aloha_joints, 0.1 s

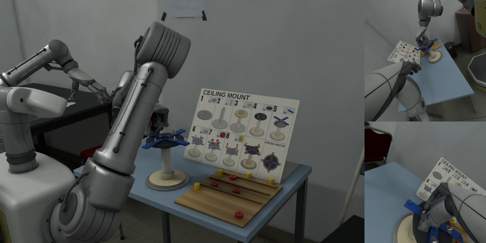R joints 145 37 -113 119 91 -52 106, 550 81 172, 3 3 -100, 100 6 3, 2, tips 18 38 123, 18 66 124, 7 48 73, -11 45 65. L joints 81 99 -47 95 136 -91 -39, 509 448 235, 0 0 -100, -36 93 0, 104, tips 6 35 118, 25 -136 118, 7 -137 118, -12 -138 114. Torso joints 474. Base. Camera -252 -830 611, 68 66 -31, 68 -73 -5
[1.413, 1.723, -0.823, 1.654, 2.380, -1.580, -0.682, 1.00, 0.006, 0.035, 0.118, 0.025, -0.136, 0.118, 0.007, -0.137, 0.118, -0.012, -0.138, 0.114, 2.524, 0.646, -1.966, 2.073, 1.594, -0.902, 1.848, 0.02, 0.018, 0.038, 0.123, 0.018, 0.066, 0.124, 0.007, 0.048, 0.073, -0.011, 0.045, 0.065, 0.474, 0.000, 0.000, 0.000]

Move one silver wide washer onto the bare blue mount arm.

[1.413, 1.723, -0.823, 1.654, 2.380, -1.580, -0.682, 1.00, 0.006, 0.035, 0.117, 0.024, -0.136, 0.118, 0.007, -0.137, 0.118, -0.012, -0.138, 0.114, 2.522, 0.646, -1.966, 2.073, 1.592, -0.901, 1.849, 0.00, 0.017, 0.041, 0.122, 0.019, 0.062, 0.123, 0.007, 0.048, 0.073, -0.011, 0.045, 0.064, 0.474, 0.000, 0.000, 0.000]
